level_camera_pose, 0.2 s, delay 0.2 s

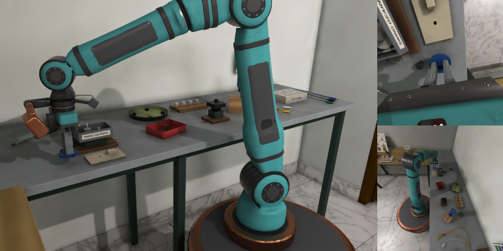R -346 386 844, 0 100 0, 56 0 -83, 16. Camera 435, 1 34 94, 100 -2 0
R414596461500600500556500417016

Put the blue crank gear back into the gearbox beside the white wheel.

R418578475500600500556500417000
